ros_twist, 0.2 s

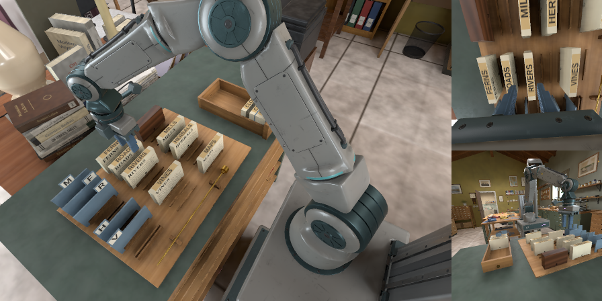R 618 50 156, 0 -1 -100, -100 1 0, 36. Base. Camera 156 260 697, 32 -50 -81, -86 -52 -2

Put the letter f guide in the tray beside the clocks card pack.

twist: {linear: {x: 0.102, y: 0.212, z: 0.009}, angular: {x: 0.00, y: 0.00, z: 0.00}}
gripper: {position: 0.036}
cmd_vel: {linear: {x: 0.000, y: 0.000}, angular: {z: 0.00}}
